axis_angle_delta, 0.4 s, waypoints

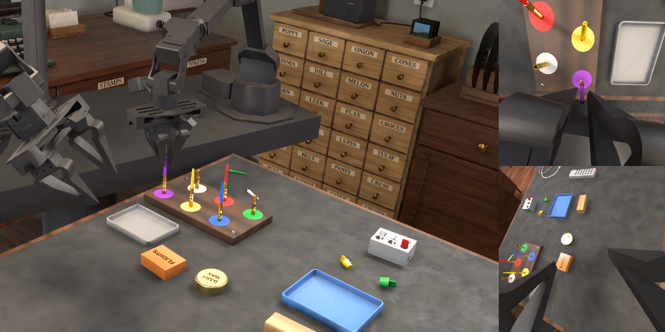R 514 -234 201, 42 49 -77, 62 -77 -15, 66. L 302 24 92, 0 -1 -100, -3 -100 1, 14. Camera 1185 -601 597, -65 63 -42, 65 75 10

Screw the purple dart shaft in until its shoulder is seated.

right position: 0.0 0.0 0.0; rotation: 0.22 -0.92 0.32 0.1
left position: 0.0 0.0 0.0; rotation: 0.00 0.01 1.00 47.4
